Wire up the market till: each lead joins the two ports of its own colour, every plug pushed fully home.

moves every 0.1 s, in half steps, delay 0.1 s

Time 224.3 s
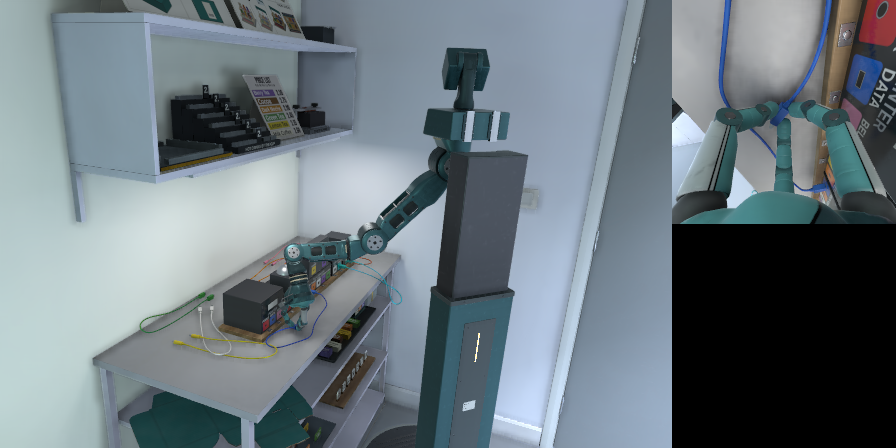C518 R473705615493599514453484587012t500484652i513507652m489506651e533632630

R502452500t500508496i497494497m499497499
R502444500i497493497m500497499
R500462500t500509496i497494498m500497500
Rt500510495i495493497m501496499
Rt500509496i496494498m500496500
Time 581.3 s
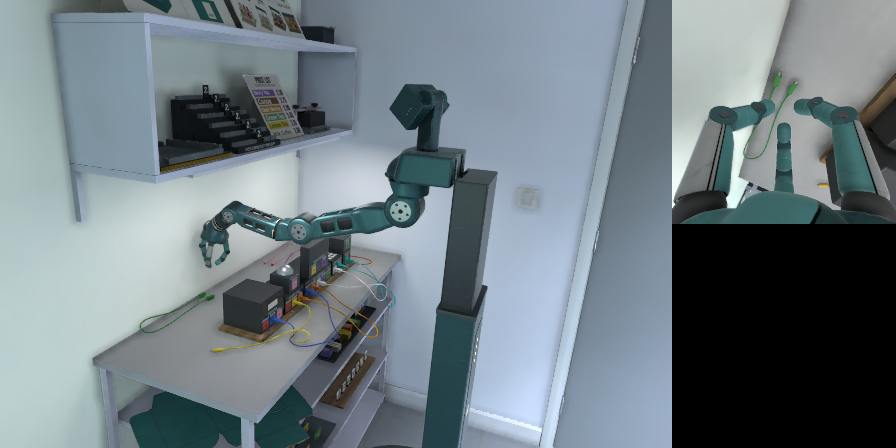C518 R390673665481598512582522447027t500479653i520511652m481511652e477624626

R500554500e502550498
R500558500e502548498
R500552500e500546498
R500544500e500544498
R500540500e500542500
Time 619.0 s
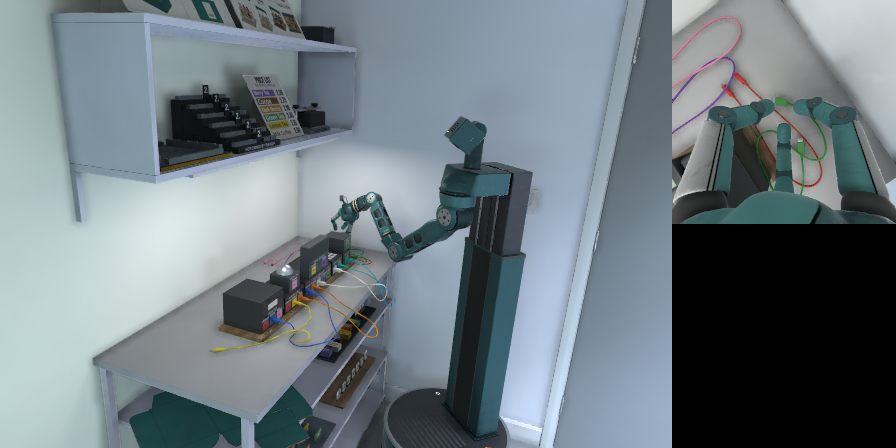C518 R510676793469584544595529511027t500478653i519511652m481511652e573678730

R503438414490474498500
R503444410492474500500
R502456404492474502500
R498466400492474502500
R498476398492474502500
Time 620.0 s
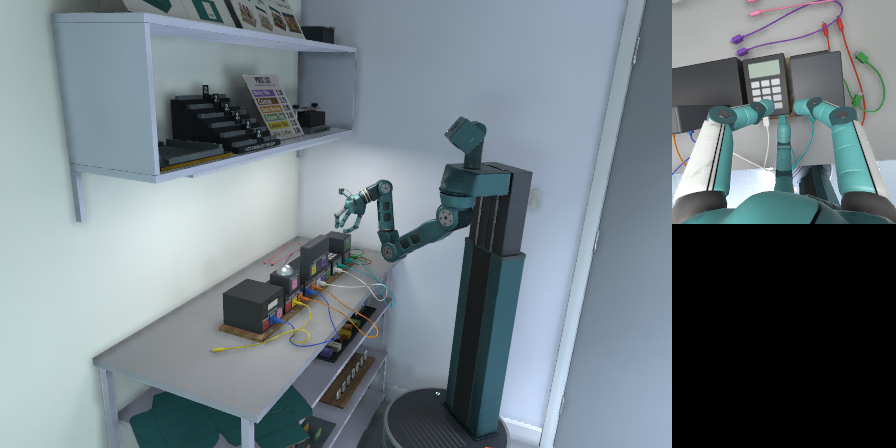C518 R510657739452587515579535550027t500478653i519511652m481511652e566676726

R504492394492474504500
R504492394492474504500
R504492396492474504500
R504492396492474502500
R506494396494474502500
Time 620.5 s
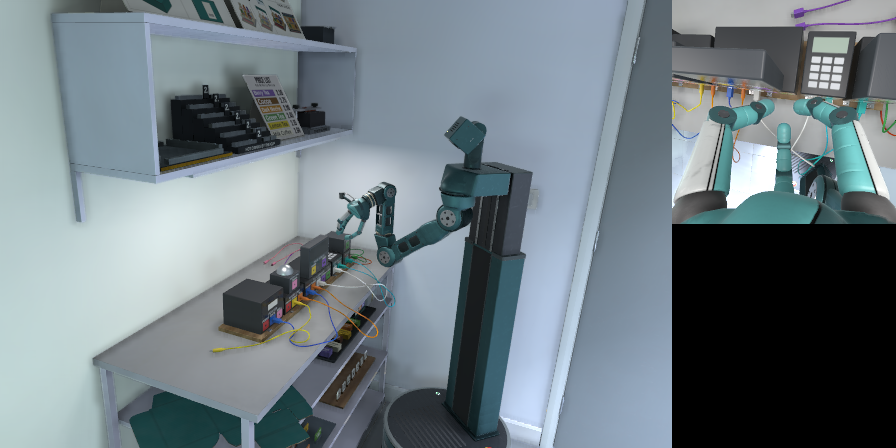C518 R511655710447585497564542565027t500478653i519511652m481511652e561679718

R506496396494474502500
R506496396494474502500
R508496396496474502500
R510496396496474502500
R510496396496474500500
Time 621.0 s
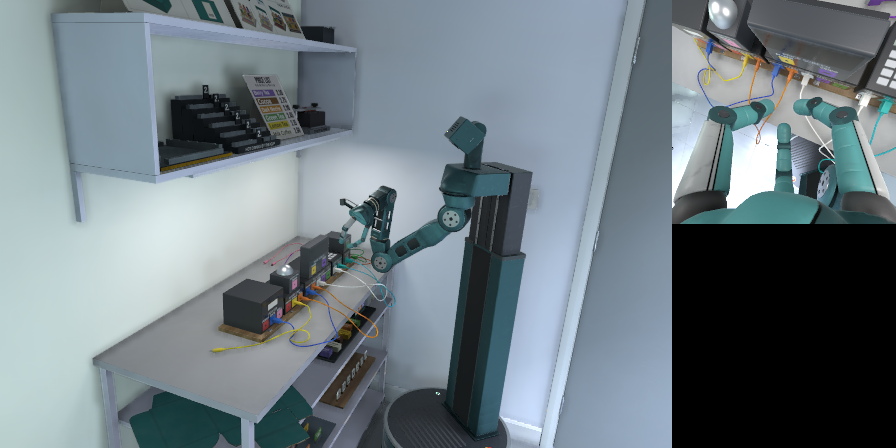C518 R513654680448584481545545577027t500478653i519511652m481511652e554679705

R512496396496474500500
R512494396496474500500
R514494396498474500500
R516494398498474500500
R522494398498476500500
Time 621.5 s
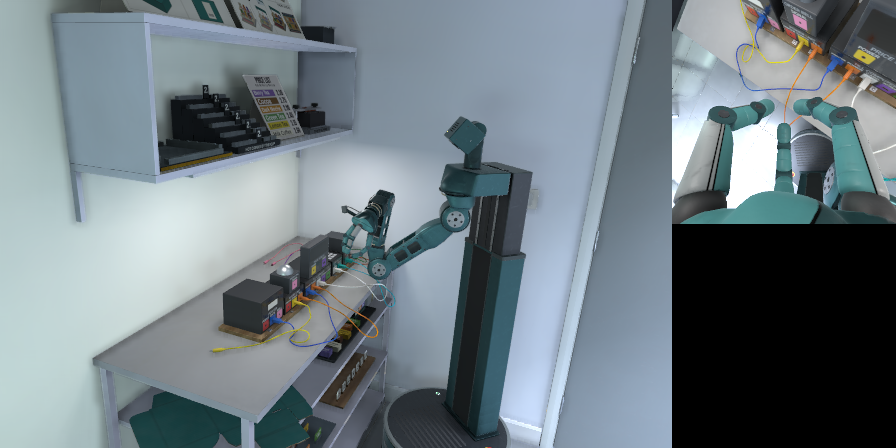C518 R517652651455583467525547584027t500478653i519511652m481511652e547679687

R526492400498476502500
R530490400498478502500
R532490400496478500500
R534488403496478500500
R534486405498480500500
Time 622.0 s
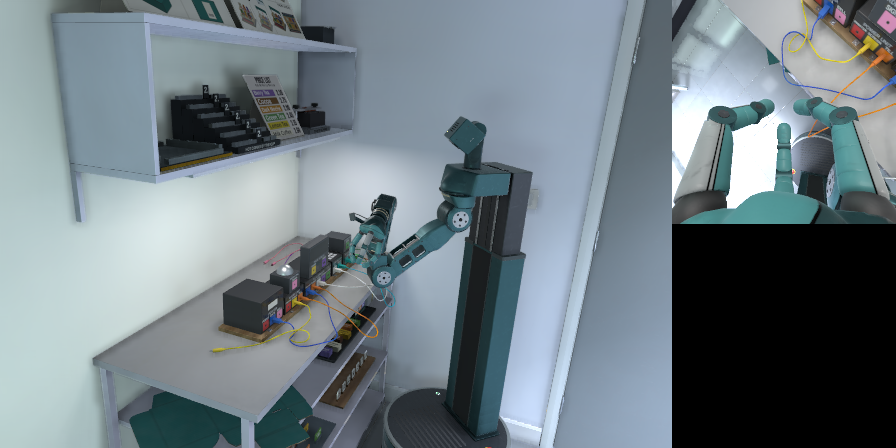C518 R525650623463582456506549587027t500478653i519511652m481511652e546677665

R536486403500480500500
R540486403500480500500
R540486405500482498500
R540484405502482498500
R540484405502482500500
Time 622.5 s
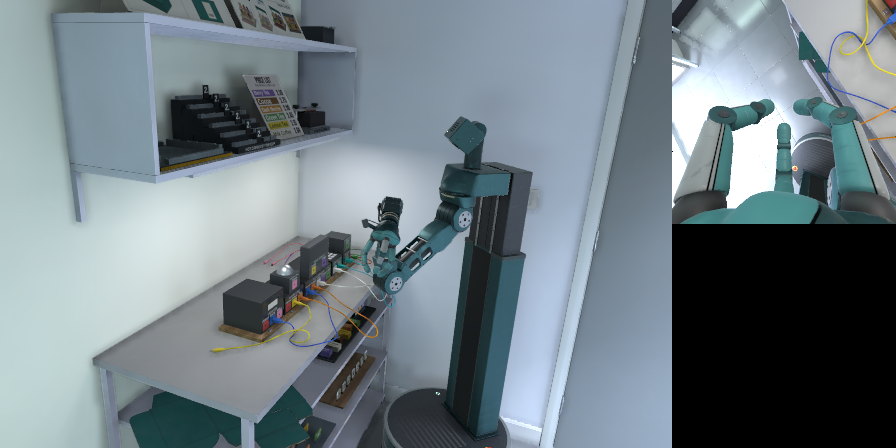C518 R535646596473583451491548587027t500478653i519511652m481511652e551673643

R539486413500482500500
R525490446500490500500
hold
hold
R498500504
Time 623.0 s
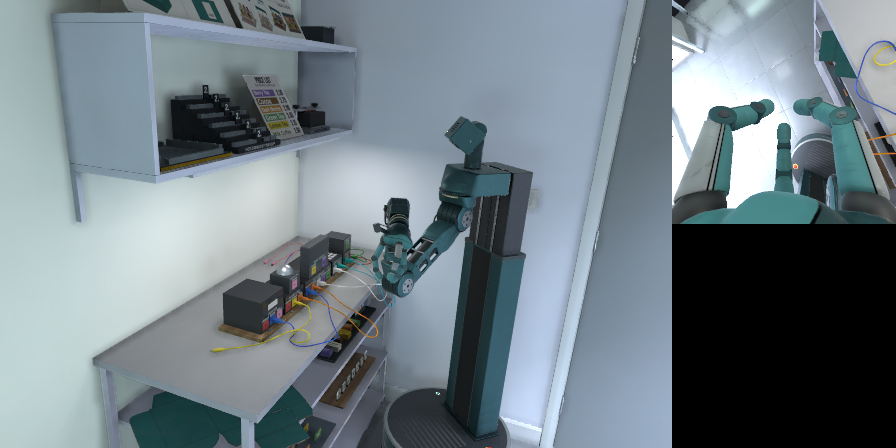C518 R542644581477584450482547586027t500478653i519511652m481511652e557669630

hold
hold
B500500499
B500500494
B500500487
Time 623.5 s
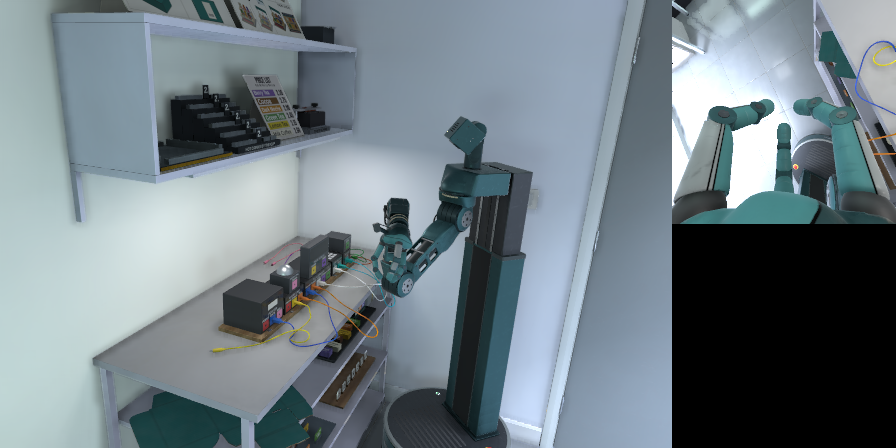C518 R542644581477583450483547586027t500478653i519511652m481511652e557670630

B500500479
B500500473
B500500466
B500500460
R498500502 B500500454
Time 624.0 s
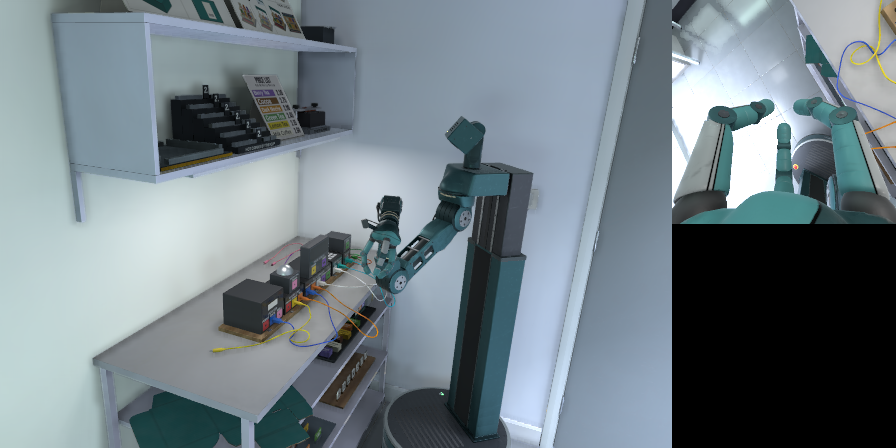C518 R532644590472583452491547588027t500478653i519511652m481511652e553670636

B500500449
B500500444
B500500439
B500500435
B500500431
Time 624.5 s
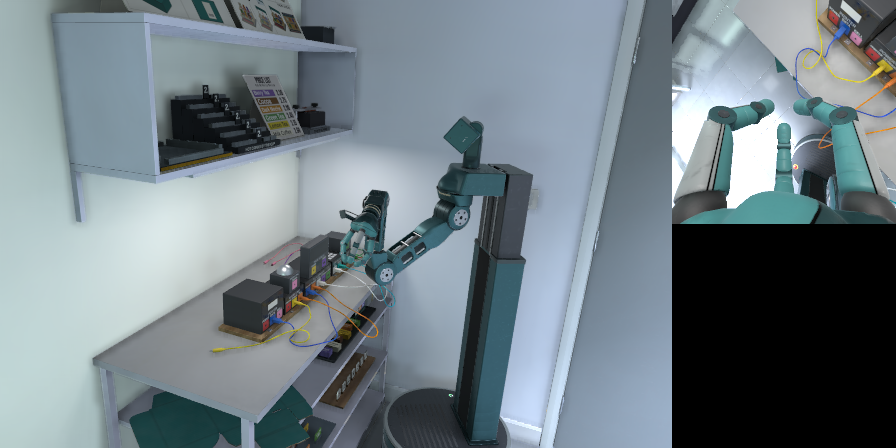C518 R514644614463583459510547588027t500478653i519511652m481511652e545670653

R500498502 B500500427
B500500424
B500500421
B500500419
R500500500 B500500417
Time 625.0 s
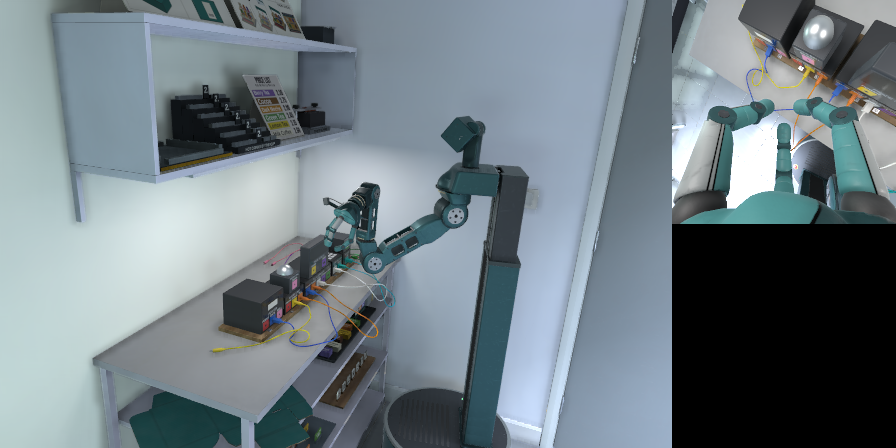C518 R499644650453583471535547581027t500478653i519511652m481511652e539669679

B500500416
B500500417
B500500417
B500500418
B500500419
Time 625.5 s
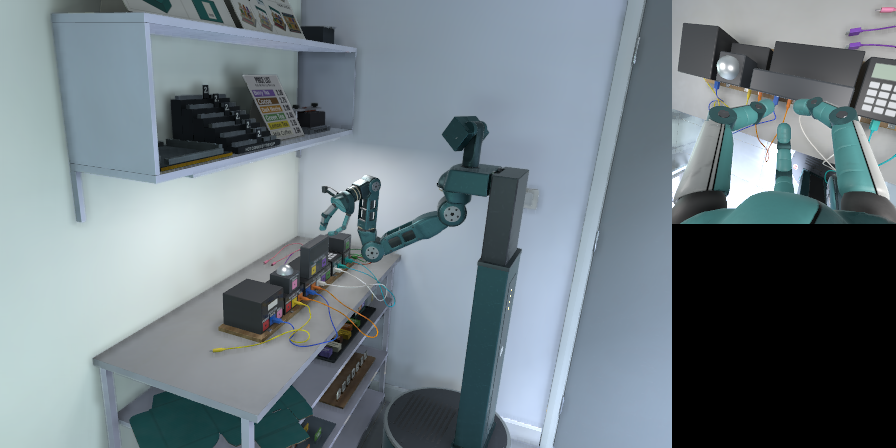C518 R495644693446583488558547566027t500478653i519511652m481511652e542669707

B500500421
B500500423
B500500426
B500500430
B500500435
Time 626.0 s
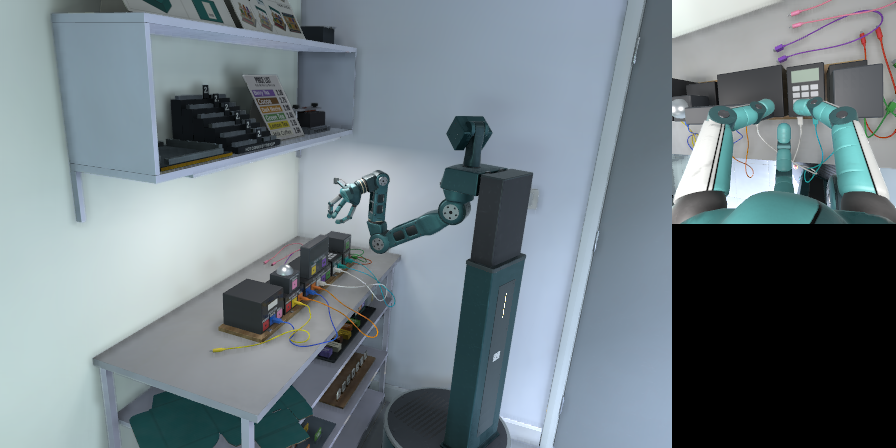C518 R503644732445583504575547546027t500478653i519511652m481511652e553669733

B500500439
B500500444
R500500498 B500500449
B500500454
B500500460
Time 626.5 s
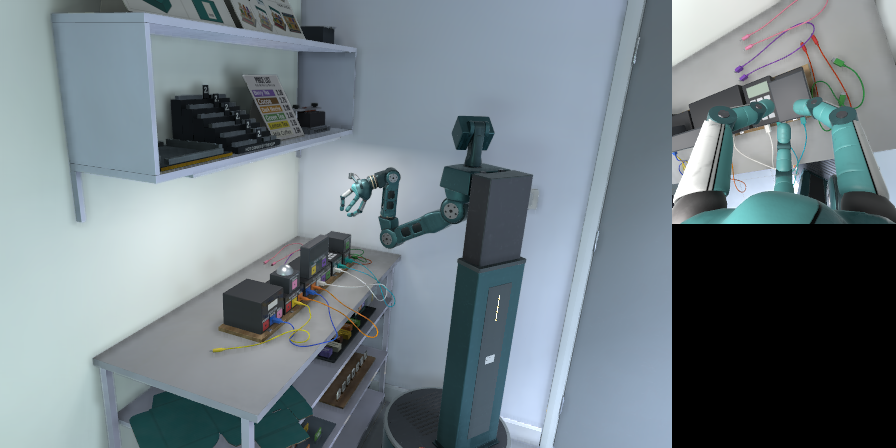C518 R517644759447583516583547529027t500478653i519511652m481511652e566670749

B500500467
B500500474
R498500498 B500500480
B500500486
B500500493
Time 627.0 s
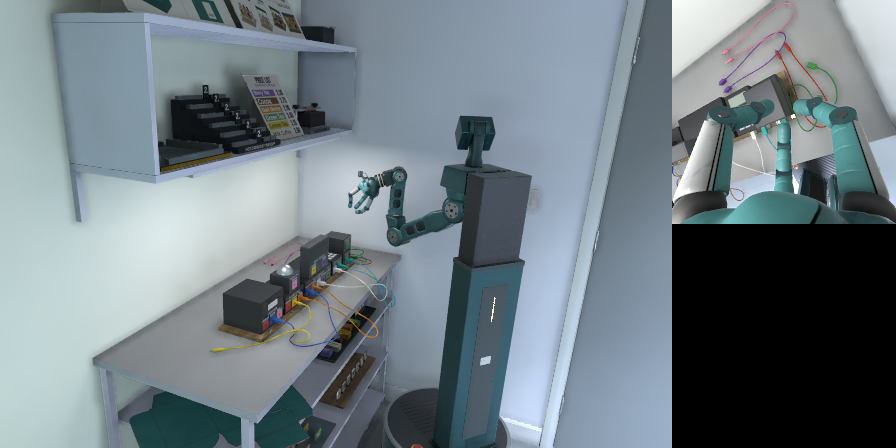C518 R525644770449583521586547519027t500478653i519511652m481511652e574670756

hold
hold
R498504502500498498500
R490520518500490490500
R479536534500482482500
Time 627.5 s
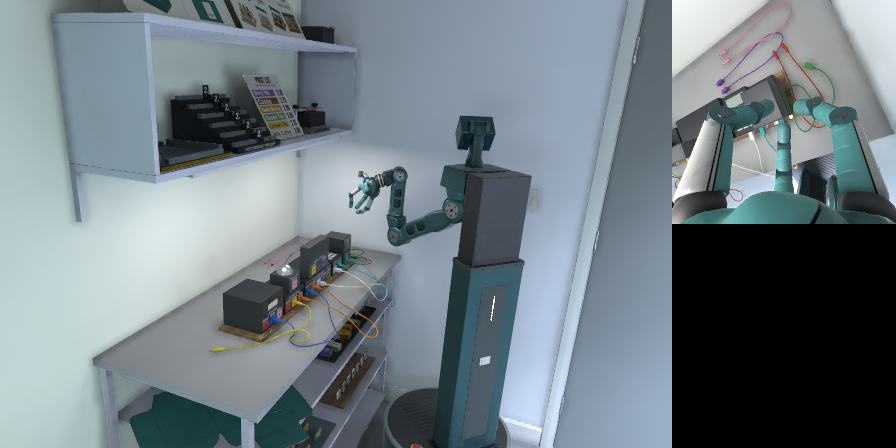C518 R525645771450584521586546520027t500478653i519511652m481511652e575670756

R473544540502476478500
R473546542502476478500
R473546540502476478500
R475546540502476478500
R475548540500476478500
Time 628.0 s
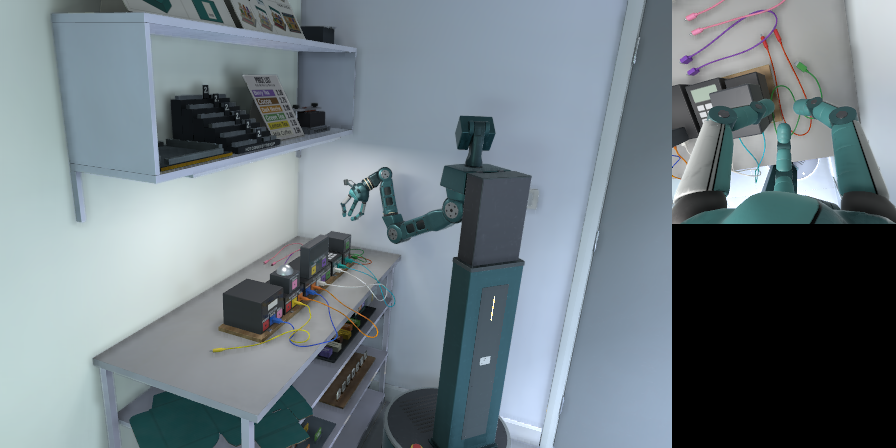C518 R518657782466593513587527540027t500478653i519511652m481511652e575667758

R475548542500476478500
R475548542502476478500
R475548540502476480500
R477546536502476480500
R481544534504476478500
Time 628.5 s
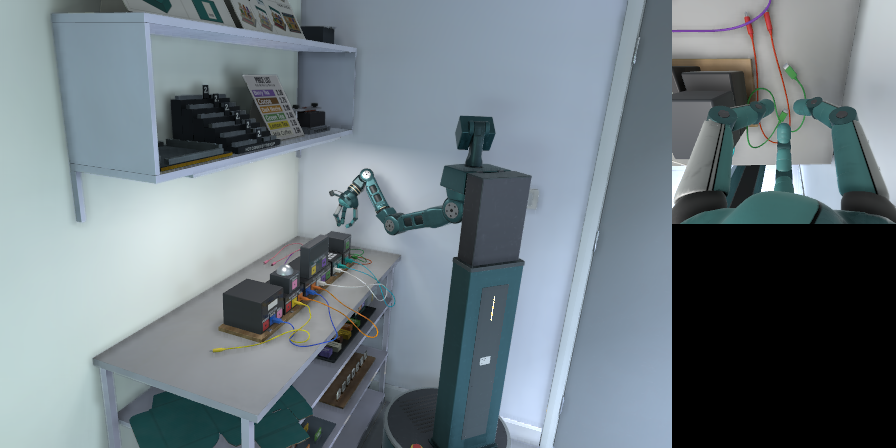C518 R512671793483598507579509560027t500478653i519511652m481511652e571658761

R490540530504476480500
R496536524504476482500
R498522512502486488500
hold
hold
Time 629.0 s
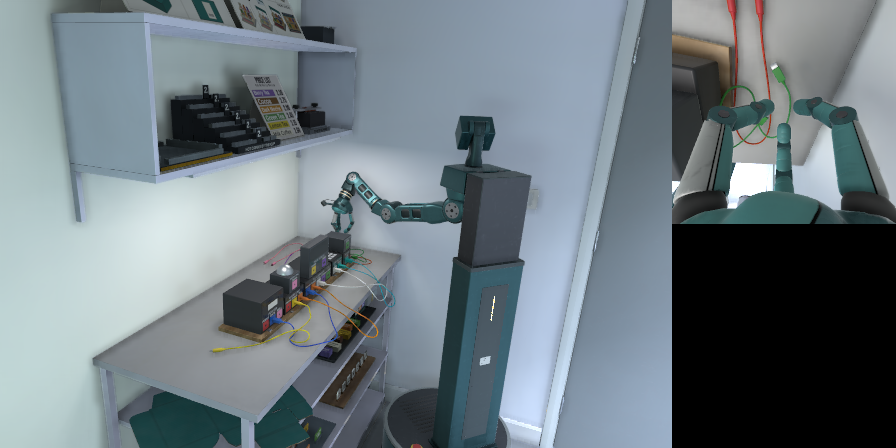C518 R510680799498600508568496573027t500478653i519511652m481511652e566646763

hold
hold
R500510500e500510500
R500524500e500526500
R502540500e500540500
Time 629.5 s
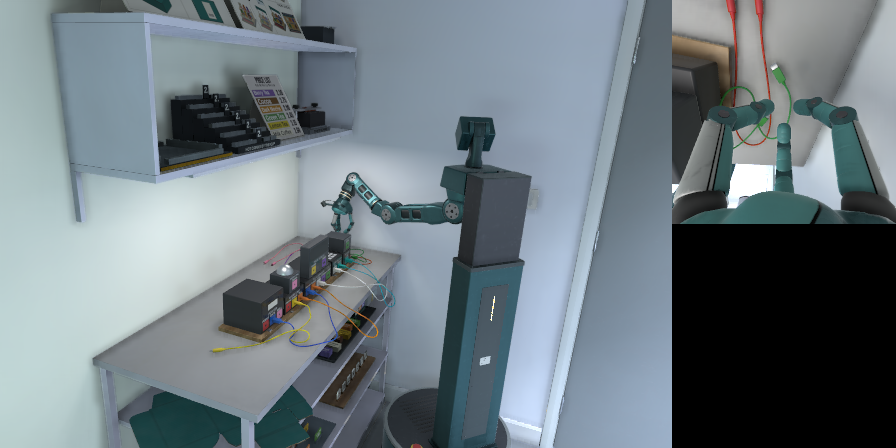C518 R510681799498600508568496573027t500478653i519511652m481511652e566647763

R500548500e502546500
R500552500e502546498
R500540500e500538500
R500534500e500536500
R500536500e500536500
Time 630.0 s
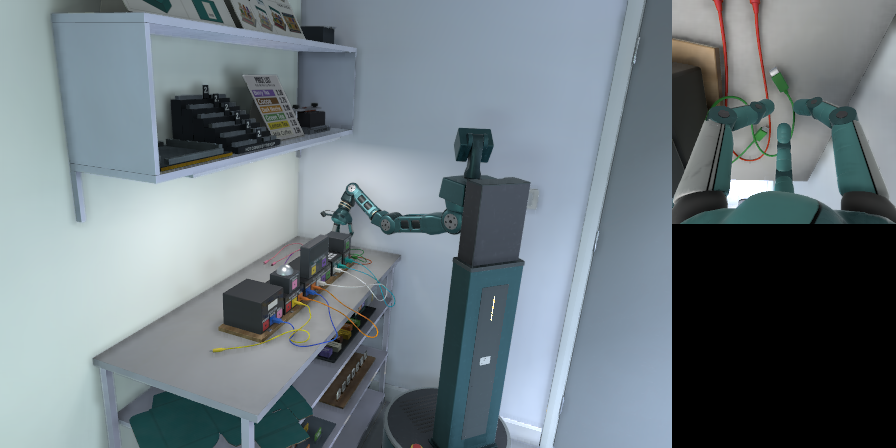C518 R510693799498600508568496573027t500478653i519511652m481511652e566658762

R500534500e500534500
R500522500e498528502
hold
hold
hold
